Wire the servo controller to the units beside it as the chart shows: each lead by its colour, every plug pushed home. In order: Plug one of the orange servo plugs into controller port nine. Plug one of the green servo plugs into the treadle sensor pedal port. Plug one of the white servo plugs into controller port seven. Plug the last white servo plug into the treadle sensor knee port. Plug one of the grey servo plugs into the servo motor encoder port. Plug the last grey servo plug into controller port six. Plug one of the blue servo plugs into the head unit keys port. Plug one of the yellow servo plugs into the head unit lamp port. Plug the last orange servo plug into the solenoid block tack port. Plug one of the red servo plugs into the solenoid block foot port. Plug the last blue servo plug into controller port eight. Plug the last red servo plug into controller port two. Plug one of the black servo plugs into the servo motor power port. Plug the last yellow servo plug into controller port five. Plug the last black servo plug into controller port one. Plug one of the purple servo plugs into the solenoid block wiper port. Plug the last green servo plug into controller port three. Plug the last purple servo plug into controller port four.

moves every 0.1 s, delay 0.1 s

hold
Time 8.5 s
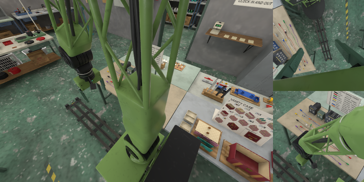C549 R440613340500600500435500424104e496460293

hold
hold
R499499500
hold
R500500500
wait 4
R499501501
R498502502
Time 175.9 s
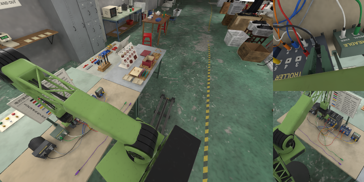C549 R338741354470594516456501410015e356566345

R494500503
R494500503
R493500504
R491500504
R491500504
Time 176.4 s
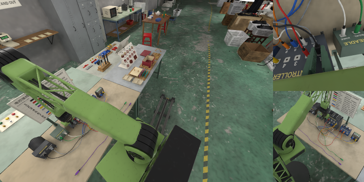C549 R336741355471594516456501410015e356566345

R493500503
hold
R499501500500500500500
R499501500501500501500
hold
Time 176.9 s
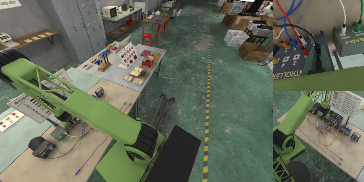C549 R336741355471595516456501410015e356565345

hold
hold
hold
R499500500500500500510
R499500500500500500509
hold
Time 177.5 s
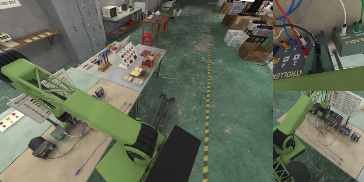C549 R336741355470594517456502410015e356566344

hold
hold
R501496500
R504491499
R511482499500502501500
R519476501500504501500
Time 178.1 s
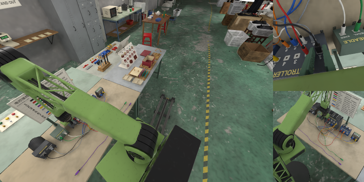C549 R336739355470594517456502410024e356564344

R534481509500510500500
R547491518500518500500
R555499524499522500500
R558500526500522500500
R558499526500522500500
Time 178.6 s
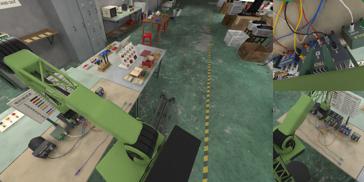C549 R356731362474594523436501423024e363557352

R556499525500522500500
R550500522500520499500
R541500518500516499500
R529500512500511500500
R518500508500508500500
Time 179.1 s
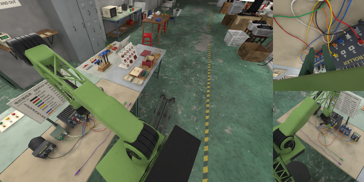C549 R384731374484594530412500452024e371559369

R509500503
hold
hold
hold
hold
hold
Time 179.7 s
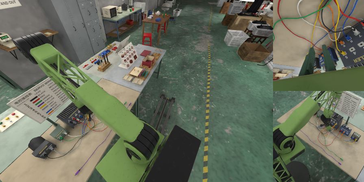C549 R389731376486594531409500458024e373560373

B500497492
B502491476
R501500502 B504484458
B505479445
B506478441
B506481445
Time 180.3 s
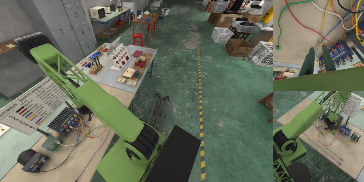C549 R389731376486594531409501458024e373560373

B505485457
B504491474
hold
hold
R500499499
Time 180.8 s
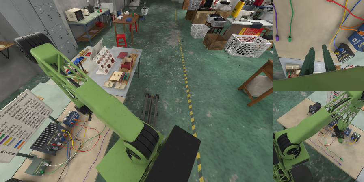C549 R389731376486594531409500458024e374560373

hold
hold
hold
R505502502500502500500
R511505505500504500500
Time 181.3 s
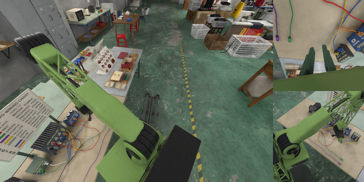C549 R389731376486594531409500458024e373560373

R521508509500508500500
R531512513500512500500
R542516518500516500500
R550519521500519500500
R554520522500521500500
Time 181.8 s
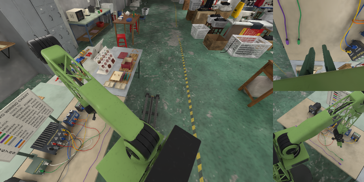C549 R405737383493594534402500479024e380571390

R554521523500521500500
R553521523500521500500
R551521521500520500500
R542521517500516500500
R531522512500512500500
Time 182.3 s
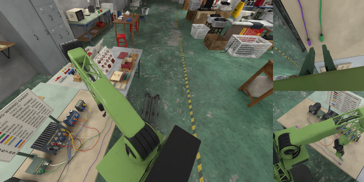C549 R431747394504594534401500514024e395584411

R517519507501507499500
R506514503501503499500
R501507500
hold
hold
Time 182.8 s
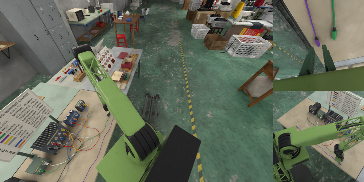C549 R440756398509594533403500526024e402595420

hold
hold
R500503500500501500500
R500508500
R500515502499502500500
R501520503499503501500
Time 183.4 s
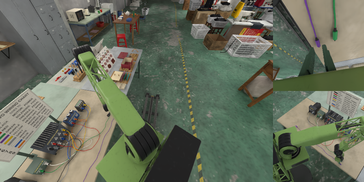C549 R440759398509594533404500527024e401598421

R501517503
R501511502
R500505501
R501503501500500500476
hold
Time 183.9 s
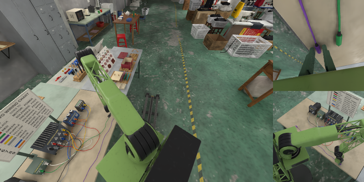C549 R440765399509594532404500529024e402603423

hold
hold
hold
hold
hold
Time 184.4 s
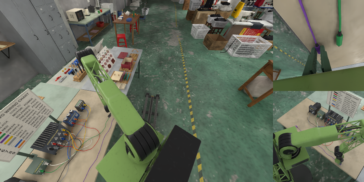C549 R441765399510594532404500529012e402604423

R499494499500499500500
R498487498500496500500
R492479497500491500500
R483474495500486500500
R467480491500480500500
R452491489500476500500
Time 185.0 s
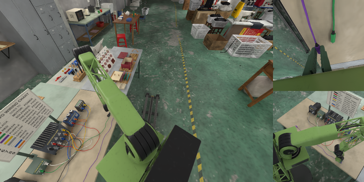C549 R435756397504594533401500513012e398593417

R445497488500474500500
R444498488500473500500
R445497488500473500500
R444497488500473500500
R444497487500473501500
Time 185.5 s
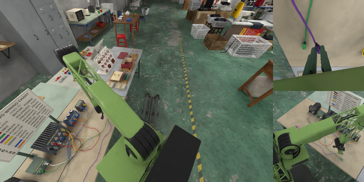C549 R409754392490594532405501469012e383587401

R444497487499474501500
R444498488499474501500
R445497488500473501500
R445497488500473500500
R445497487500473500500
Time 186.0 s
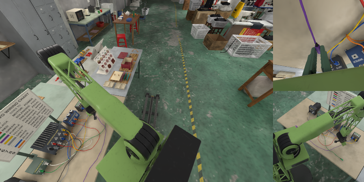C549 R378753384475594523432500427012e373581386

R445498488499473501500
R447501489499475501500
R453507495500480500500
R460512500500486500500
R472510504500492500500
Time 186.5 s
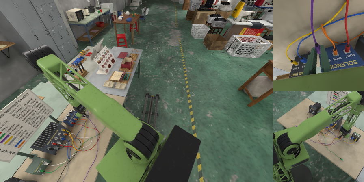C549 R350753379468594510472500404012e366578375

R483504504500497501500
R492500501
hold
R500500500
hold
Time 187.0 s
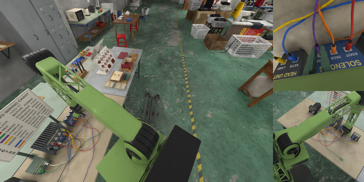C549 R341756380467594507479500402012e364581374

hold
hold
R499500500500500499500
R498501501
R497501501499500499500
R496500501499500499500
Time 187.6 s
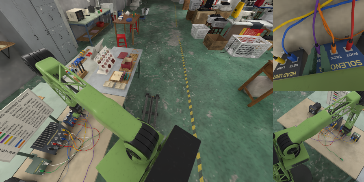C549 R340756380468594507479500402012e364581374

R495500501
R495500501
R495500502
R494500502
R493500502
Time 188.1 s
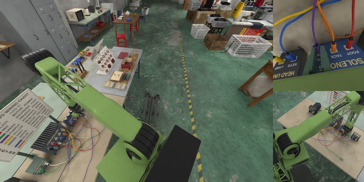C549 R338756380469595506479499402012e364580373

R492501502
R491501503
R491501503
R493500502
hold
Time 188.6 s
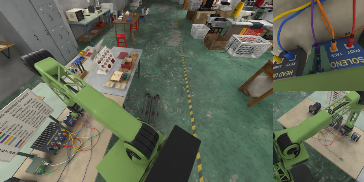C549 R337756381470595506479499402012e363581373

hold
R497500501
R500500501501500502511
R501500500
hold
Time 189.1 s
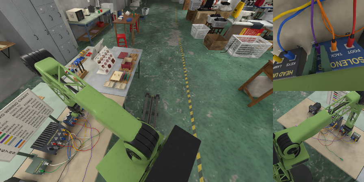C549 R337756381469595507479500402018e364580373

hold
hold
R502495500
R505488500
R512477500500502501500
R520468501500506502500
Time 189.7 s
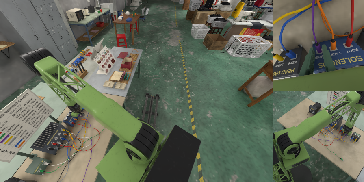C549 R338754381468595507479500402023e365578373

R532464504500514501500
R542466508500522500500
R548473510500526500500
R549481511500526499500
R549491510500526499500
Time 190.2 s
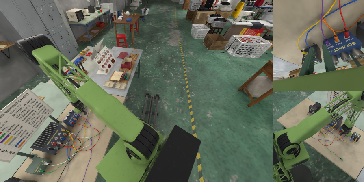C549 R359735384471594518447499416023e376560376

R549497510500527500500
R550503511500527500500
R550508511500527499500
R550513510500526499500
R549516510500526499500
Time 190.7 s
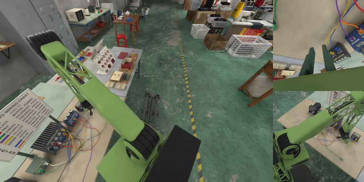C549 R386736390483594529412499452023e381564386

R549519511501527499500
R550520510501527499500
R549521509500526500500
R548521509500525500500
R541522508500522499500
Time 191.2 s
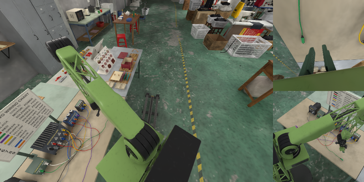C549 R411745395497594534400499494023e386576399

R531523505500517499500
R518520503500510500500
R508515501500504500500
R502508500
hold
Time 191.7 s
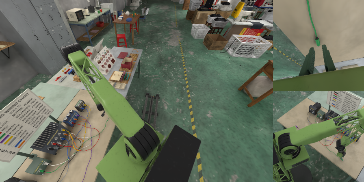C549 R425756397507594533402500521023e391590410

hold
hold
hold
hold
R500503501500501500500
R500508502500502500500
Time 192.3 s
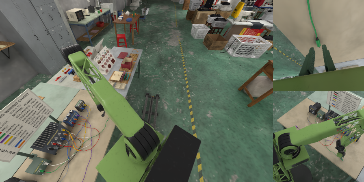C549 R425756398507594533402500521023e391590410

R500515503501503500500
R500519504501504499500
R500517503
R500511503
R501506501
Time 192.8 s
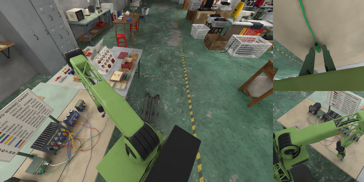C549 R425765400509594533403500526023e389598411

R501503501500500500476
R500501500
hold
hold
hold
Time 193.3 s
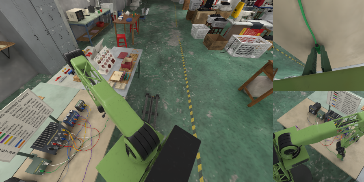C549 R425765400509594533403500526013e390599411

hold
R500499500
R500494500500499500500
R499486499500496500500
R498474496500491500500
R496462494500487500500
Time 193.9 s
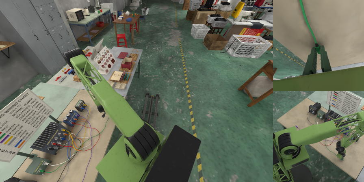C549 R425763399508594534403500523012e390596411

R493455490499481500500
R491454487500477500500
R491460487500477501500
R492467489500481500500
R495478493500487500500
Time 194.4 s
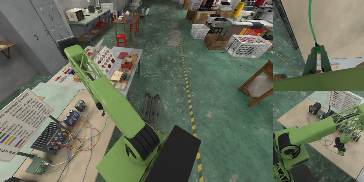C549 R421740394496594534401500488012e393574406

R496487495500492500500
R498494498
R499498499499499500500
R500500500
hold
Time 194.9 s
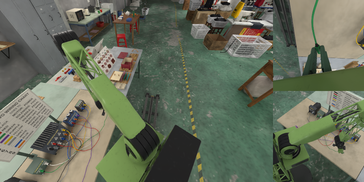C549 R419733392491594533403500474012e395567403

hold
B500500501
B499501507
B499502518
B498504532
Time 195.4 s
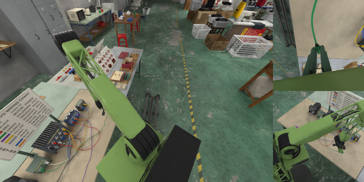C549 R419733391491594533403500474012e396567404

B497506545
B497508555
B497509563
B497509570
B497510574
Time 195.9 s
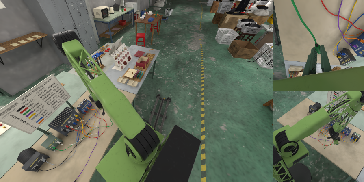C549 R419733391491594533403500474012e399567407

B498511576
B498511574
B499510571
B500509565
B500508558
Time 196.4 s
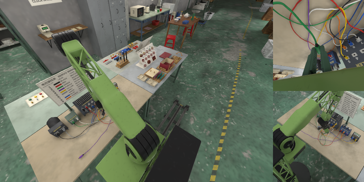C549 R420733392492594533403500474012e395567403

B500507548
B500505536
B501503523
B501501510
hold
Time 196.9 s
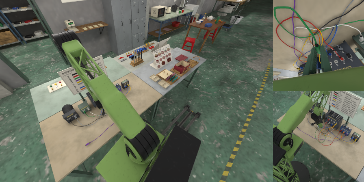C549 R420733392491594533403500474012e396567404

hold
hold
hold
hold
R498500504500498500500
R494501510500496500500
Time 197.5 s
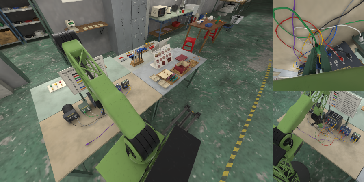C549 R419733392491594533403500474012e395567403

R489502519500493500500
R483503528500489500500
R478504538500485501500
R473505544500482501500
R472506546500482500500
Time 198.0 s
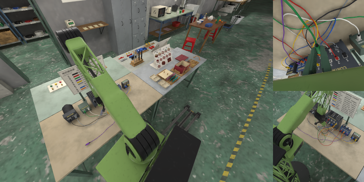C549 R411735406485594531411500455012e404563409

R472508544500482500500
R475511536500486501500
R479513527500491501500
R485509518500495500500
R490503511
